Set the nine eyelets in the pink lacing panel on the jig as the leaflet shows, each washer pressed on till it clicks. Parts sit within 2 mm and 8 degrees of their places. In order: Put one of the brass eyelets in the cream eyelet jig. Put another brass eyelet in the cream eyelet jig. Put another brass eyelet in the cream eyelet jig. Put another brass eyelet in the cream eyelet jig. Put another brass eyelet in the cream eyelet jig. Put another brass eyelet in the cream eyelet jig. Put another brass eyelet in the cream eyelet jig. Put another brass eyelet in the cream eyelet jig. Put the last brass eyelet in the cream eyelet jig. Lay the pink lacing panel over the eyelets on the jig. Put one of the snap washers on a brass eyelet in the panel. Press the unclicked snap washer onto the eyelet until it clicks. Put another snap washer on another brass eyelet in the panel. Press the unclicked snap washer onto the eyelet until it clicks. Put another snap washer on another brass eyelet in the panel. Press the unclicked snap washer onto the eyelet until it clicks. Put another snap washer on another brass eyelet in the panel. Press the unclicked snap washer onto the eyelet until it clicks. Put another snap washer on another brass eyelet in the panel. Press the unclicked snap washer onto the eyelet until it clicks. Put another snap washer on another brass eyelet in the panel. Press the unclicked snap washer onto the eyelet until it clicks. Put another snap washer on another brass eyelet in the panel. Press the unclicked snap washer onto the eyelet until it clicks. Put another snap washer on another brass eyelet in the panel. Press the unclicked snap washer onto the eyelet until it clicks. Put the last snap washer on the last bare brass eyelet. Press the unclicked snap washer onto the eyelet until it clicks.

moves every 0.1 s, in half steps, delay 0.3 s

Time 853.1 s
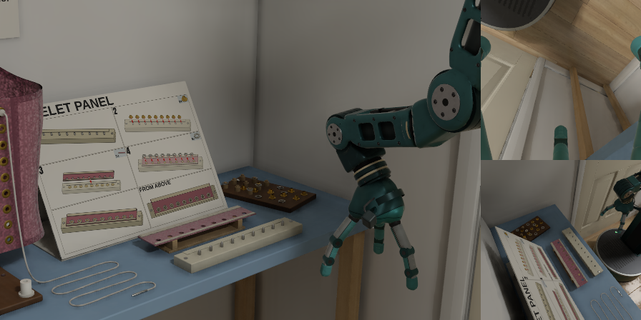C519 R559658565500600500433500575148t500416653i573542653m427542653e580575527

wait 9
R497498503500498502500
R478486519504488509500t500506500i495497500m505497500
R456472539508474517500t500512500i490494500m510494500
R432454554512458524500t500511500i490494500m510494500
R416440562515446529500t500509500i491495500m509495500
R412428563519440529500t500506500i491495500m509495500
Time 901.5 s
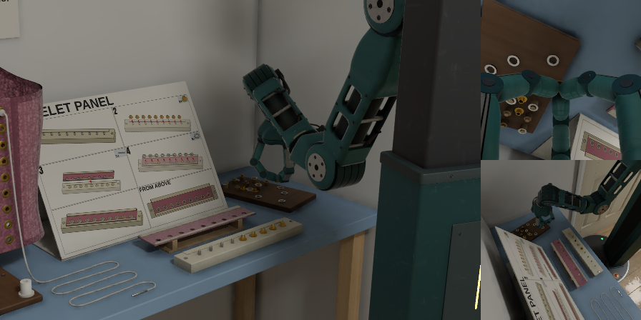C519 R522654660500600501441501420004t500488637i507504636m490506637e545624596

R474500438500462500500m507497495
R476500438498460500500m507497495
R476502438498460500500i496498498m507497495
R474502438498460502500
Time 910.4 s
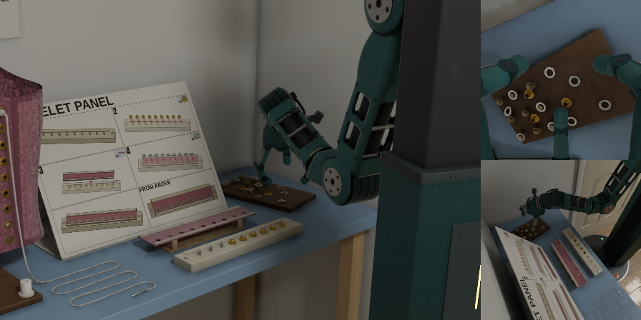C519 R528654683513593535494536407076t500453653i540523652m460523652e551626593

R483500551502478500500
R488504527500486502500
R494508510
hold
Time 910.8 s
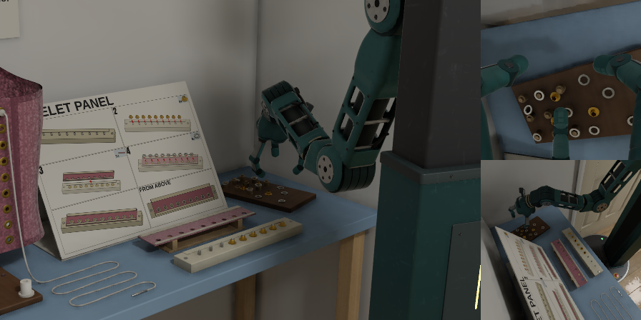C519 R524654696507593536512535407076t500453653i540523652m460523652e549623601

R500502500502500500500
hold
hold
R500508500
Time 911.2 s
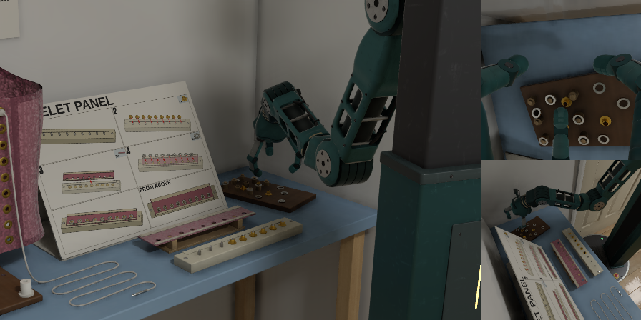C519 R522655698504593537516535408076t500453653i540523652m460523652e549623602

R500514500
R500516500
R500512500
R500510500
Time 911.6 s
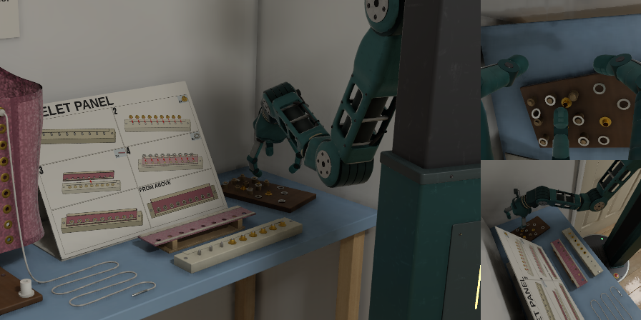C519 R522656698505593537516536408076t500453653i540523652m460523652e549623602

R500506498
R503504493
R506502488
R511500483
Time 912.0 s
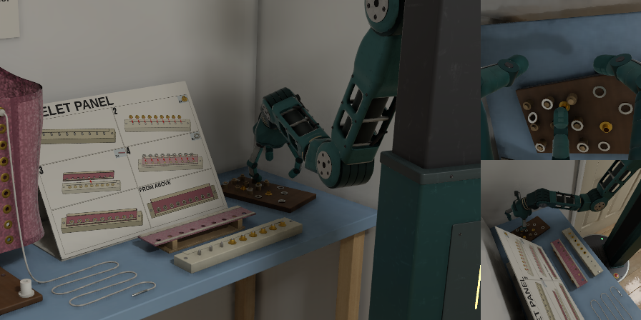C519 R522658698505593537516536408076t500453653i540523652m460523652e549623601

R518500481
R523500484
R524502490
R519500494
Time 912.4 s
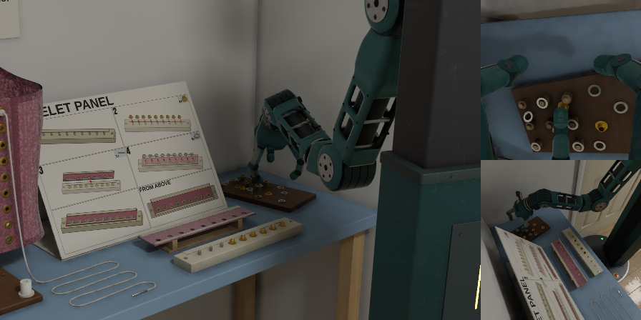C519 R524659695504593537516536408076t500453653i540523652m460523652e551625598

R513500493
R507498494
R502496500
R500490502
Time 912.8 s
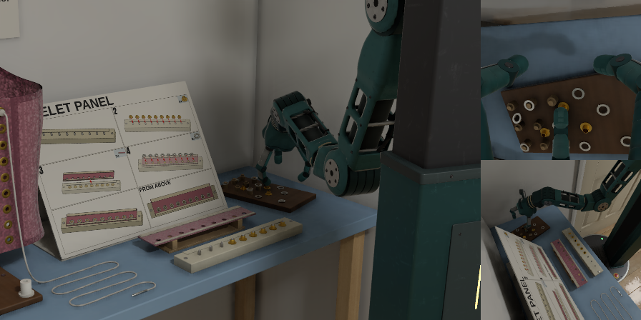C519 R528659693504593537516536408076t500453653i540523652m460523652e553626596

R498484500
R500482500
R500484500
R500492500
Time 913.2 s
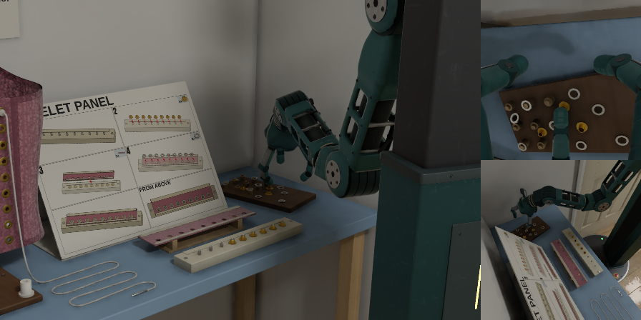C519 R529657693505593537516536408076t500453653i540523652m460523652e553626596

hold
hold
R490488494489502507500
R478480486480504513500
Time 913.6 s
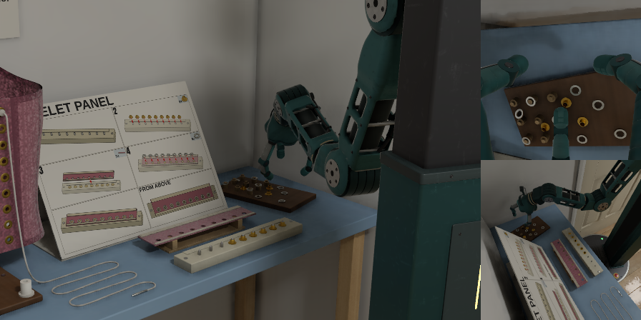C519 R529655693505593537516536408076t500453653i540523652m460523652e553626596

R468480478473506516500
R463490472469506517500
R458492471467506518500
R456496471467506518500
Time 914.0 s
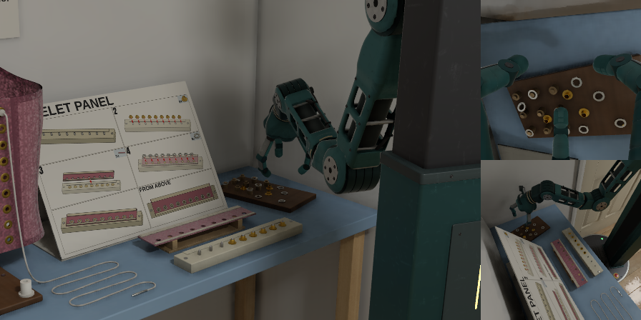C519 R526652691500596529512529405076t500453653i540523652m460523652e551624600

R456498471467508518500
R458500471467508516500
R458502471467506516500
R458504471467506516500
